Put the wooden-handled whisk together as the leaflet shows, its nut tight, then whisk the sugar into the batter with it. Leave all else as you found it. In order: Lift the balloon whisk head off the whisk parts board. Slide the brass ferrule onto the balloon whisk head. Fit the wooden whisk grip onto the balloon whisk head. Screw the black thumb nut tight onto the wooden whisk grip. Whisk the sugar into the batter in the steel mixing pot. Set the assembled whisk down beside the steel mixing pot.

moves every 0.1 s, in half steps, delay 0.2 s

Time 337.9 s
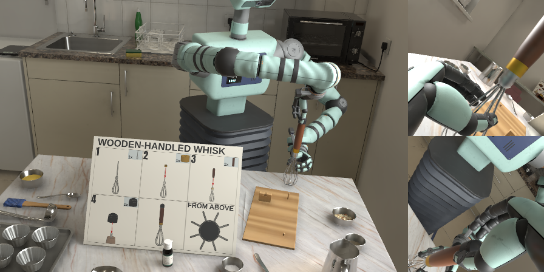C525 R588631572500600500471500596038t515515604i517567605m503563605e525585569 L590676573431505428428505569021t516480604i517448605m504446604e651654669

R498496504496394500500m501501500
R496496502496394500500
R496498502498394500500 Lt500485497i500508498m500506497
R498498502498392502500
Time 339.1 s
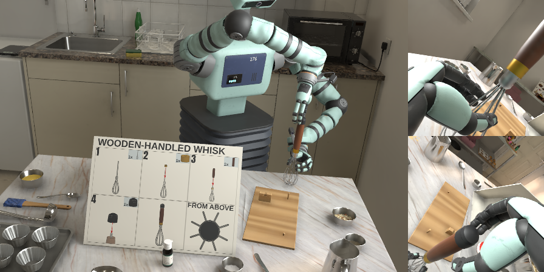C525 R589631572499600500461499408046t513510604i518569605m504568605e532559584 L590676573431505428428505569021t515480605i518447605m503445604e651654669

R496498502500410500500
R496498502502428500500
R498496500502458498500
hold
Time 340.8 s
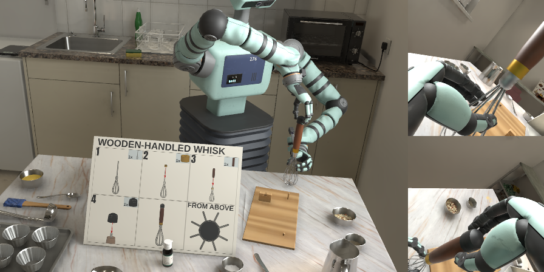C525 R589632572500600500544500410030t513517604i518560605m504560605e512558574 L590676573431505428428505569021t514481605i517448605m504445604e651654669

Rt500504500i500495500m500495500
Rt500501500i500499500m499500500
Rt500506499i500496499m500498499
Rt501514496i499492497m500496498
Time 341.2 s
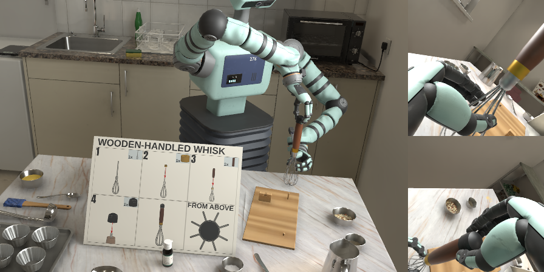C525 R589632572500600500544500410022t513520605i518555606m504555606e512558574 L590676573431505428428505569021t513481605i517448605m504445604e651654669

Rt501519494i499488496m500493497
hold
Rt500512497i500491497m500494498
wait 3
R498498502
hold
hold
Lt499488497i500506498m500504498
Lt500496499i500502499m500501499
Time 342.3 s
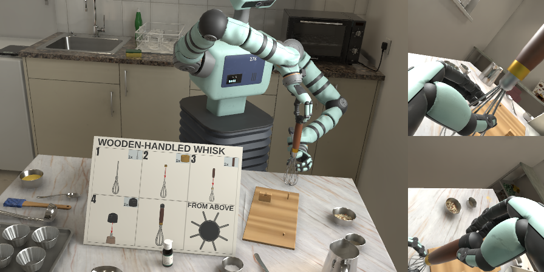C525 R589632573500600500544500410019t513522604i518554605m503554605e512558574 L590676573431505428428505569021t513481605i517448605m504445604e651654669

Lt500501500i500499500m500499500
Lt500501500i500499500
Lt500502500i500498500m500498500
Lt500502500i500497500m500497500
Lt499505499i500492500m500494500
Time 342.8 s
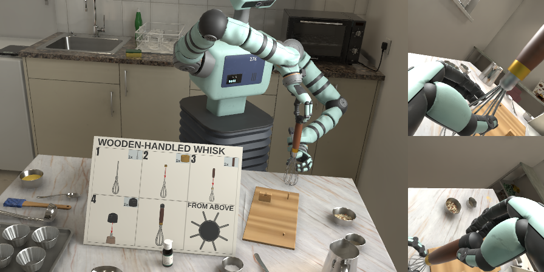C525 R589632573500600500544500410019t513522604i518553605m503554605e512558574 L590676573431505428428505569025t514483605i518447605m504444604e651654669

Lt499510499i500486500m500489500
Lt499509500i500486501m500488501
Lt500505500i500490500
Lt500501500
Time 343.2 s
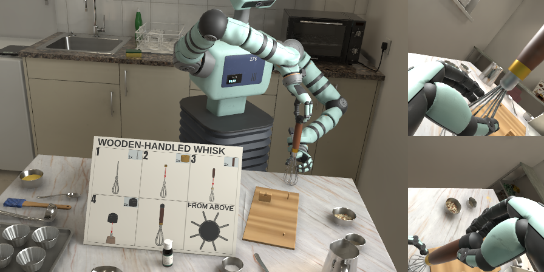C525 R589632573500600500544500410019t513522604i518553605m503554605e512558574 L590676573431505428428505569036t513488604i518439605m504438604e651654669

Lt500499500
hold
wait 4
L506496508
L513496518
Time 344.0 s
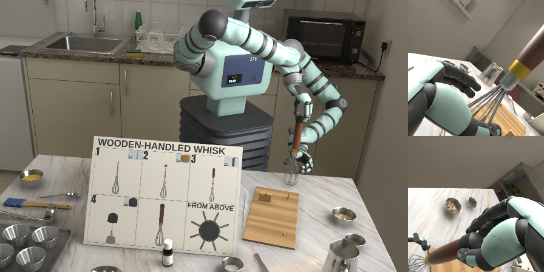C525 R589632573500600500544500410019t513522604i518553605m503554605e512558574 L590676573431505428428505569050t513492604i518429605m504430605e651654669

L527496533
L541492545
R498488502 L555486548500498500500e537462545
R498476502 L565480546500494500500e537456545
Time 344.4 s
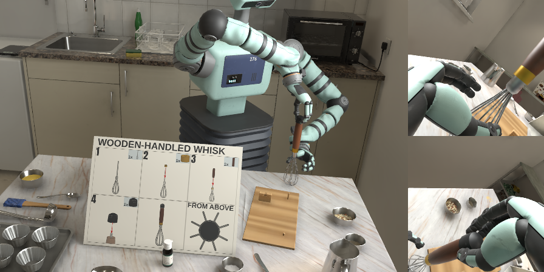C525 R589632572500600500544500410019t513522604i518553605m503554605e512558574 L594676577431505428428505569050t513492604i518429605m504430605e654652673

R498454502 L573466534498486500500
R498434500500500500500 L579454522498480500500
R496420500t500515496i499491498m501494498 L584444517500476500500
R492412498500502500500t501517495i499490497 L588440511500474500500
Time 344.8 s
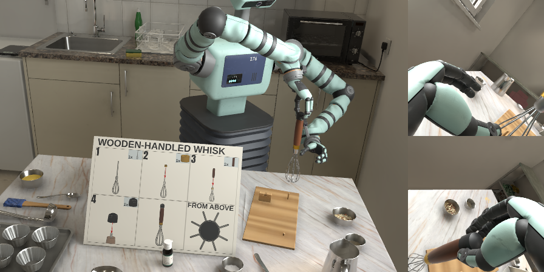C525 R589627573500600500544500410019t513522604i518553605m503554605e510556575 L608671586435505424424505565050t513492604i518429605m504430605e662643684

R482414491500508500500t501518494i499489496m501493497 L588440509498474500500
R467424481500514500500i499489496 L588440509498472500500
R447440464500524500500t502518494 L580444506498474500500
R431454454500532502500i499490497 L570450506498478500500
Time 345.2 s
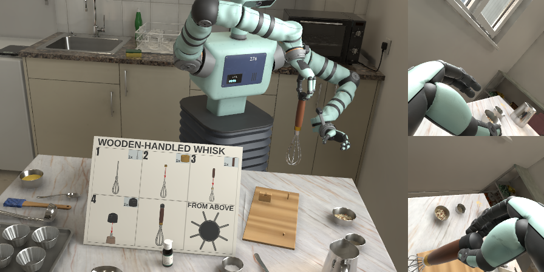C525 R588609571500600500542500409019t512522604i518553605m504555605e505548580 L629659588450505413414505550050t513492604i518429605m504430605e668631692

R427468452500532502500 L550464504500484500500
R433478456500530500500 L528476503500490500500
R451484468498522500500 L512486502500494500500
R469488483498514502500
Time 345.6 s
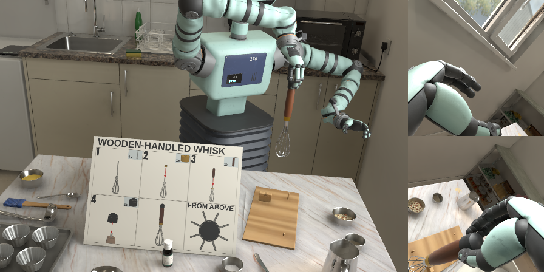C525 R575599562500600500522500403019t511523604i518553605m504555605e494544582 L645649589465505407407505536050t513492604i518429605m504429605e670620696

R484494494t503518494i499489496
hold
R498496500500502500500
hold
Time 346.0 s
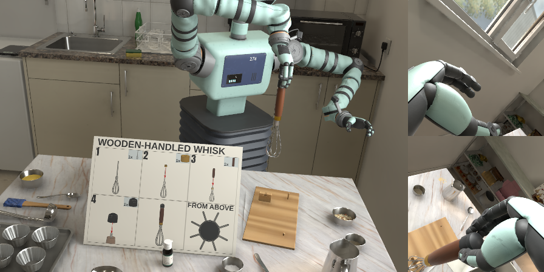C525 R567597557500600500511500401019t512523604i518553605m504555605e490544583 L647648590467505406406505533050t513492604i518429605m504429605e671619696

hold
hold
hold
Rt504518495
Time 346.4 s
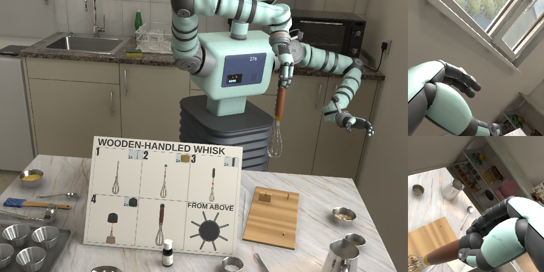C525 R568597557500600500510500401019t512523604i517553605m504555605e490544583 L647648589467505406406505533050t513492604i518429605m504429605e671619696

L496498502
hold
hold
hold
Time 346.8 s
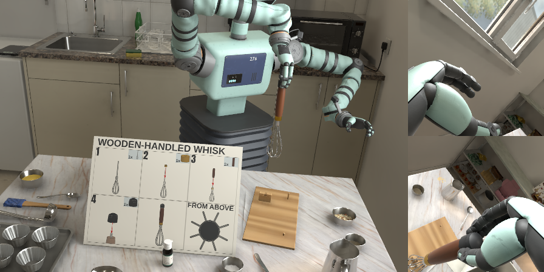C525 R568597557500600500510500401019t513523604i517553605m504554605e490544583 L647648590467505406406505533050t513492604i518429605m504429605e671619696

hold
hold
hold
B500500496
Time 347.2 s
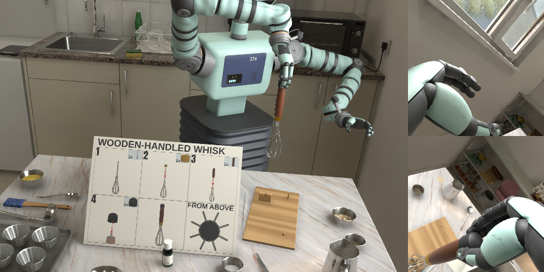C525 R568597557500600500510500401019t514523604i517553605m504554605e490544583 L647648590467505406406505533050t513492604i518429605m504429605e671619696

B500500484
B500500467
Rt501518494m500493498 B500500452
B500500441
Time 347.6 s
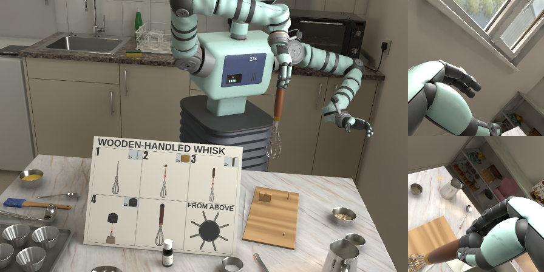C525 R565597557500600500508500400019t514523604i517553605m504554605e488544584 L645648587465505406407505535050t513492604i518429605m504429605e671619693

B500500437
B500500438
R498496504 B500500444
B500500456
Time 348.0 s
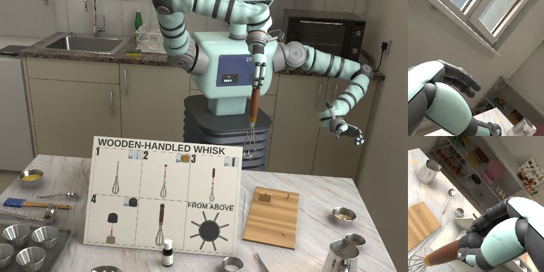C525 R544597553500600500491500400019t513523604i517553605m504554605e473544593 L628648570450505414414505551050t513492604i518429605m504429605e672620670

B500500472
hold
B500500498
B500500499
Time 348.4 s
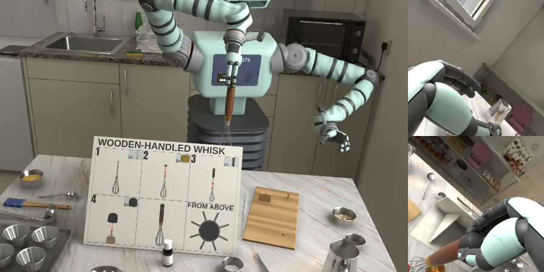C525 R528597554500600500478500403019t513523604i517553605m503554605e463544603 L613648559438505421421505562050t513492604i518429605m504429605e670619652

B500500498
B500500497
B500500496
B500500494
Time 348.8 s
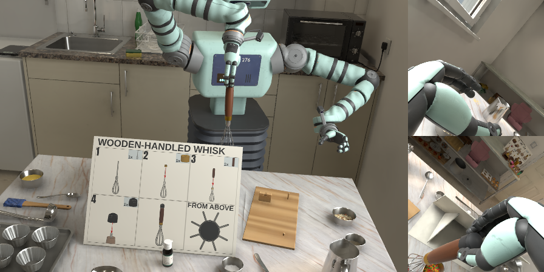C525 R527597554500600500477500403019t513523604i517553605m503554605e462544603 L613648558438505422422505562050t513492604i518429605m504429605e670619651

L498496502 B500500493
B500500493
B500500492
B500500490
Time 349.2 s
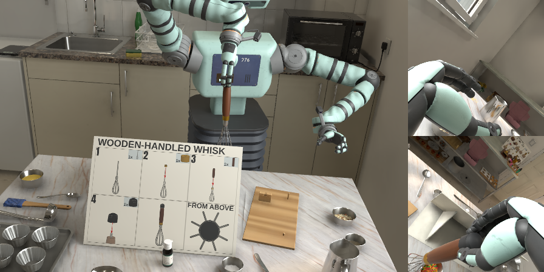C525 R525597554500600500475500403019t513523604i517553605m503554605e461544605 L610648557437505423423505564050t513492604i518429605m504429605e670619649

B500500490
B500500489
B500500488
B500500487
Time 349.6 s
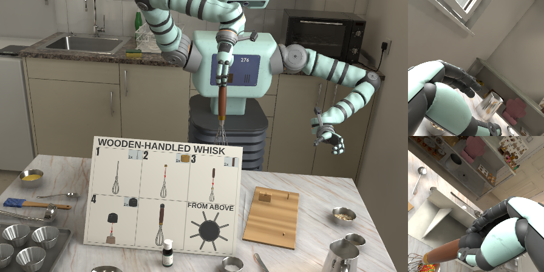C525 R522597554500600500472500404019t513523604i517553605m503554605e459544607 L607648555434505425425505566050t513492604i518429605m504429605e669619645

B500500487
B500500486
B500500485
B500500485
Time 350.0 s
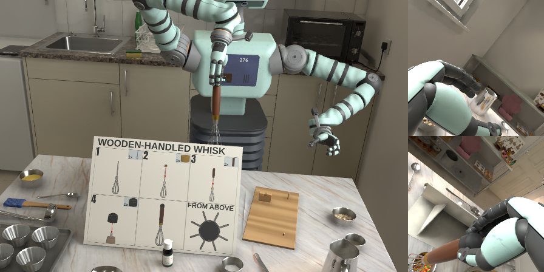C525 R517597555500600500469500405019t513523604i517553605m503554605e456544610 L602648552431505427428505569050t513492604i518429605m504429605e668619640

B500500485
B500500484
B500500483
B500500483
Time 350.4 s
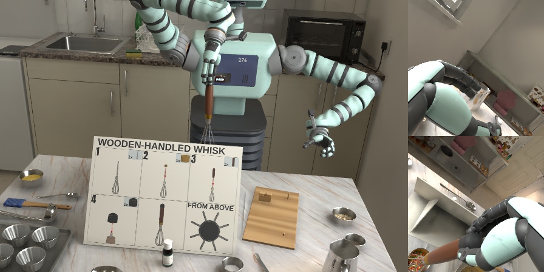C525 R511597556500600500464500407019t513523604i517553605m503554605e454544614 L597648549428505431431505572050t513492604i518429605m504429605e666619634

Rt500518494 B500500483
B500500483
B500500482
B500500482
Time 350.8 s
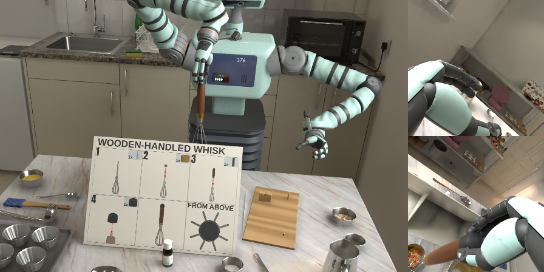C525 R505597558500600500459500409019t513523604i517553605m503554605e450544618 L590648546425505434435505576050t513492604i518429605m504429605e663619627

B500500483
B500500483
B500500482
B500500482
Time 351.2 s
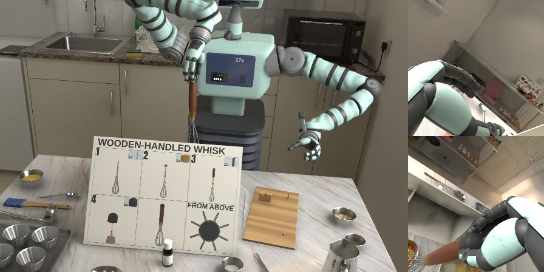C525 R499597559500600500454500411019t511523604i517553605m503554606e447544623 L583648544421505439439505579050t513492604i518429605m504429605e661619620

B500500483
Rt503518494i500490497 B500500483
B500500483
B500500484
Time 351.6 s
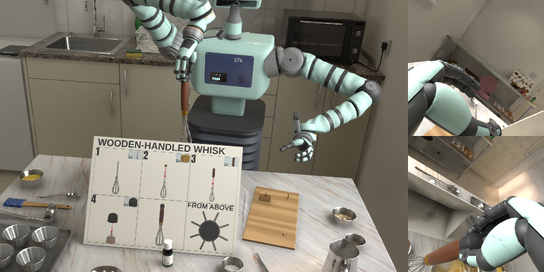C525 R492597562500600500450500414019t511523604i517553605m503554606e445544628 L576648541418505443443505582050t513492604i518429605m504429605e657619613

B500500485
B500500485
B500500485
B500500486
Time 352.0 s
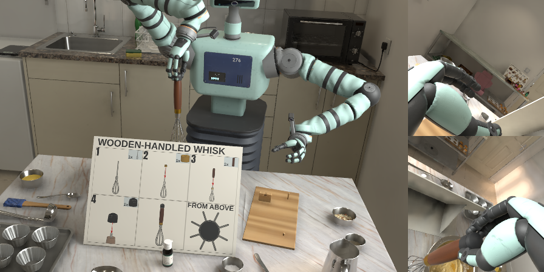C525 R487597564500600500445500416018t512523604i518553605m503555606e442544633 L569648539415505447448505585050t513492604i518429605m504429605e654619607

B500500487
B500500487
B500500487
B500500489
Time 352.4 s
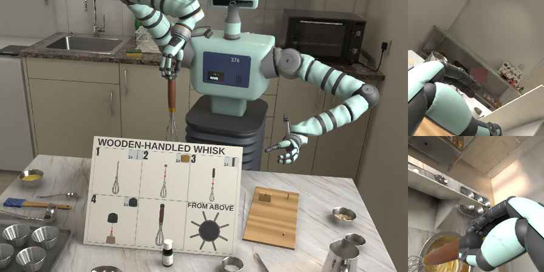C525 R482597566500600500442500419018t512523604i518553605m503555606e441544637 L563648538413505451451505587050t513492604i518429605m504429605e651619602

B500500490
B500500490
B500500491
B500500492
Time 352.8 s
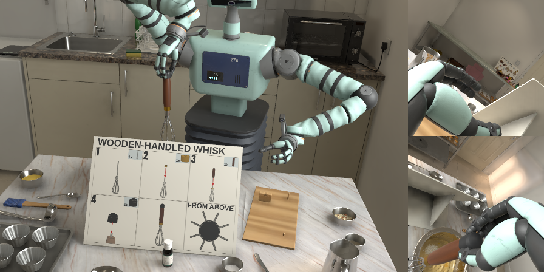C525 R478597568500600500439500421018t512523604i518553605m503555606e439544640 L558648537411505454454505589050t513492604i518429605m504429605e648619598

B500500493
B500500494
B500500495
B500500496
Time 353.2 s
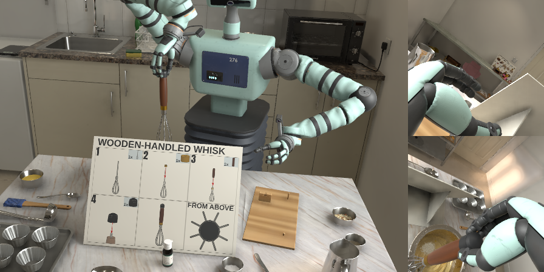C525 R475597570500600500437500422018t512523604i518553605m503555606e439544643 L554648537410505457457505590050t513492604i518429605m504429605e646619595

hold
Rt503517494i499489496 B500500499
hold
hold
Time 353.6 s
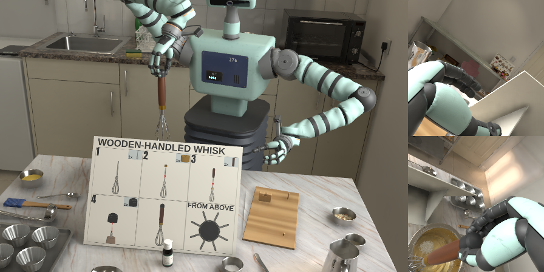C525 R474597571500600500436500423018t512523604i518553605m503555606e438544644 L553648537410505458458505591050t513492604i518429605m504429605e645619594

hold
hold
hold
hold
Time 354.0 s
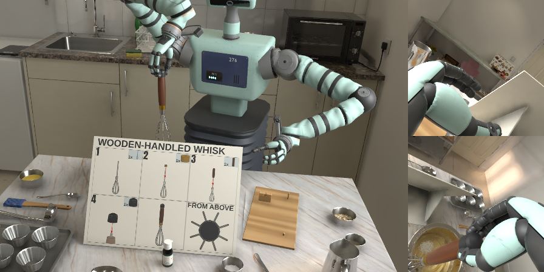C525 R474597571500600500436500423018t513523604i518553605m503554606e438544644 L553648537410505458458505591050t513492604i518429605m504429605e645619594

R486496504500496500500
R468496503500490500500
R440498502500482500500
R416498501500474500500
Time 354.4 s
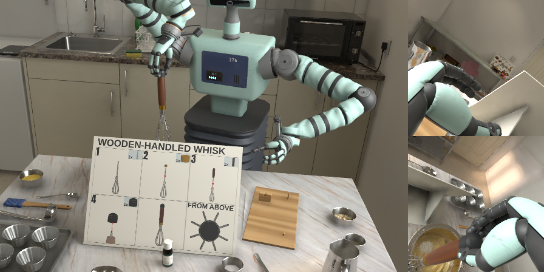C525 R473597571500600500437500422018t513523604i518553605m503554606e437544645 L553648537410505458458505591050t513492604i518429605m504429605e645619594

R400496501500468498500
R396498501498468500500
R414500501498472500500
R436506502500480500500
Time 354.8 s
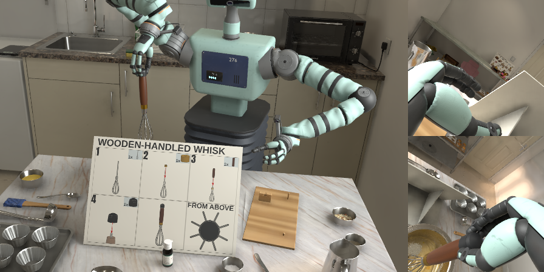C525 R456597570500600501453501412018t513523604i518553605m503554606e425550653 L553648537410505458458505591050t513492604i518429605m504429605e645619594

R466522503500488500500
R488542502
R498562502
R500574502
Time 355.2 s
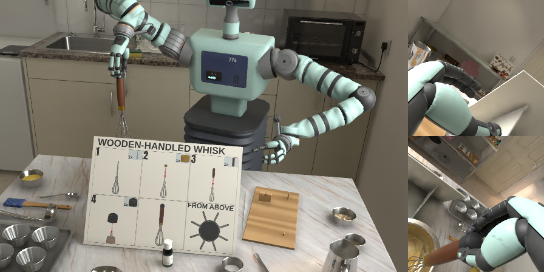C525 R441600570500600500468500405018t513523604i518553605m503554605e417557660 L552648537410505458458505591050t513492604i518429605m504429605e645619594

R500568502m500492497
R500554504
R502534504
R502518502
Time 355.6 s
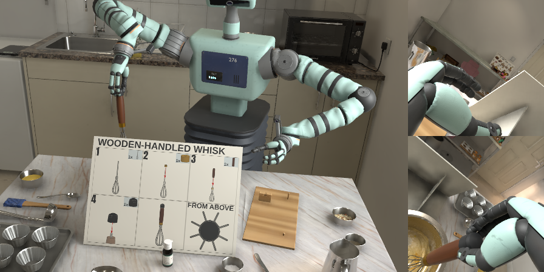C525 R441615570500600500468500405018t513523604i518553605m503554605e414562659 L552648537410505458458505591050t513492604i518429605m504429605e645619594

R500512502
R500512502
R500514502
R500514504
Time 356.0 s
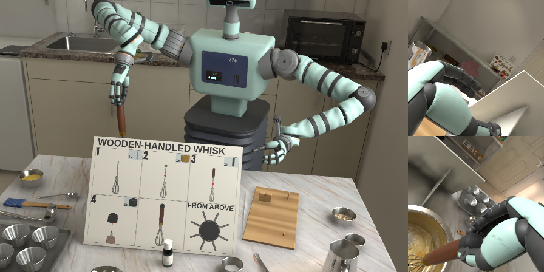C525 R441622570500600500468500405018t513523604i517553605m503554605e413564657 L552648537410505458458505591050t513492604i518429605m504429605e645619594

R500514504e502500494
R500514502t501517495m501492496
R502512502
R500512504
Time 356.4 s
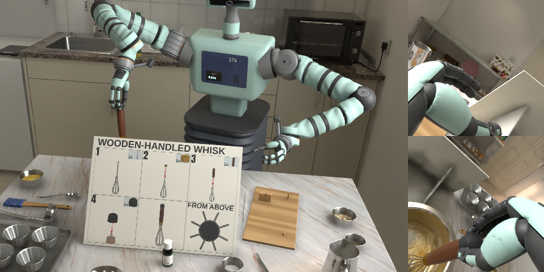C525 R441626570500600500468500405018t513523604i517553605m503554605e413565657 L552648537410505458458505591050t513492604i518429605m504429605e645619594

R500508502
R500502502
R506498504
R512496504
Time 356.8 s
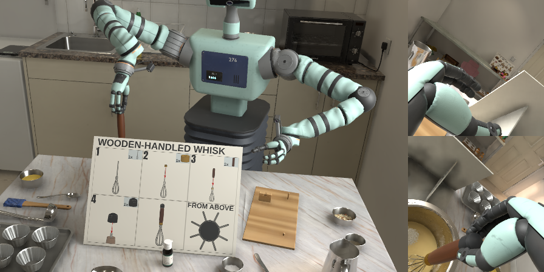C525 R441629570500600500468500405018t513522604i517553605m504553605e413566656 L552648537410505458458505591050t513492604i518429605m504429605e645619594

R514496500
R514496496
R510496492
R508496490t500518494i500491497m500493497
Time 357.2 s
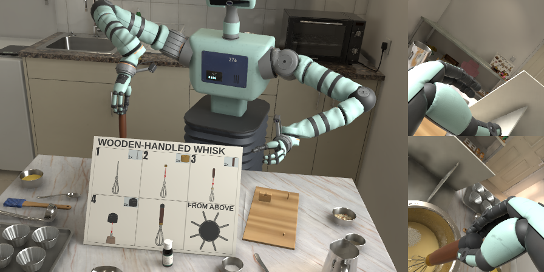C525 R443629570500600500468500405018t513522604i517553605m504553605e413566655 L552648537410505458458505591050t513492604i518429605m504429605e645619594

R504496490
R498496488
R494496490
R492496492
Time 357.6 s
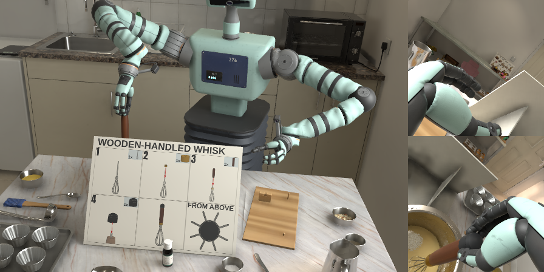C525 R445629567500600500468500405018t512522604i518553605m503554605e414566652 L552648537410505458458505591050t513492604i518429605m504429605e645619594

R488496494
R486496498
R486496502
R486496508
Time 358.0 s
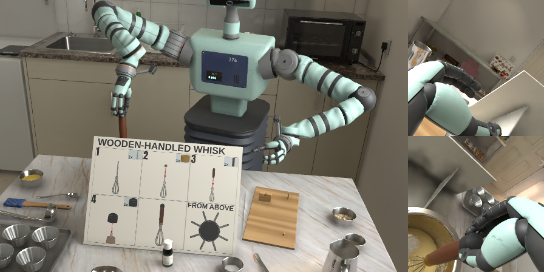C525 R443629565501600500468500405018t512523604i518553605m503554605e415566651 L552648537410505458458505591050t513492604i518429605m504429605e645619594

R488496512
R490496516
R495496518
R499496518
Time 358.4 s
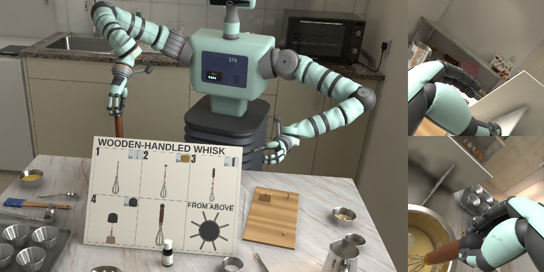C525 R440629566501600500468500405018t512523604i518553605m503554605e414567653 L552648537410505458458505591050t513492604i518429605m504429605e645619594

R506496516
R510496514
R514496512t502518495i499490497
R516496508
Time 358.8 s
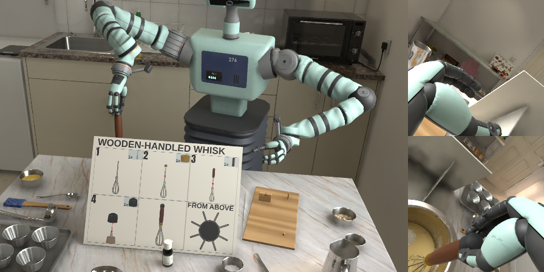C525 R440629569500600500468500405018t512523604i518553605m503554605e412567655 L552648537410505458458505591050t513492604i518429605m504429605e645619594

R518496505
R518496499
R516496492
R514496488
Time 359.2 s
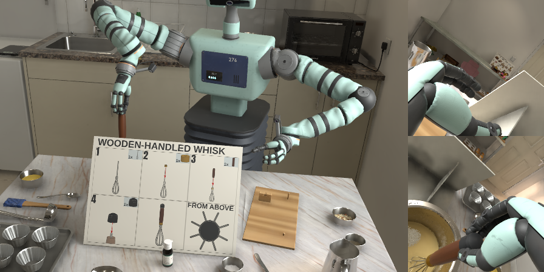C525 R443629570500600500468500405018t512523604i518553605m503554605e413566655 L552648537410505458458505591050t513492604i518429605m504429605e645619594

R510498484
R505498482
R498496484
R492496484
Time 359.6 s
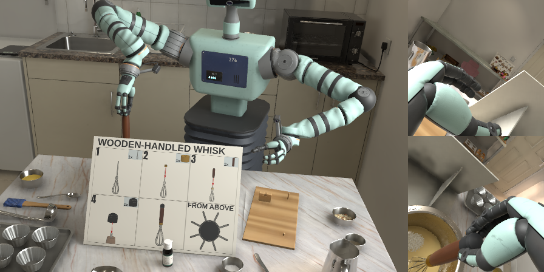C525 R446629567500600500468500405018t512523604i518553605m503554605e415566651 L552648537410505458458505591050t513492604i518429605m504429605e645619594

R488496488
R484496492
R482496495
R480496499t503518494
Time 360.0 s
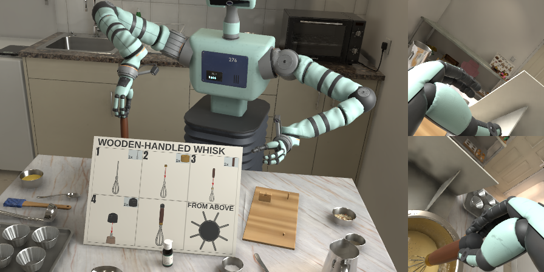C525 R445629563501600500468500405018t512523604i518553605m503554605e416566649 L552648537410505458458505591050t513492604i518429605m504429605e645619594

R482496505
R482496511
R485496518
R491496520
